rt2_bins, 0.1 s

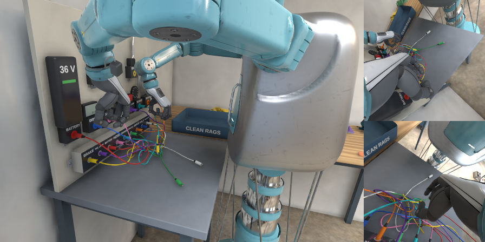R 462 -61 163, 29 -14 -95, -94 14 -31, 12, tips 18 28 106, 17 66 107, 7 43 74. L 438 313 240, 18 28 -94, 13 94 31, 13, tips 18 -28 106, 18 -66 108, 6 -44 74. Base. Camera 119 744 429, 27 -92 -30, -96 -29 4

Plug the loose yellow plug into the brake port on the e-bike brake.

0 125 129 125 122 125 141 224 128 128 128 128 128 128 128 128 128 128 128 128 128 128 128 222 128 128 128 128 128 128 128 128 128 128 128 128
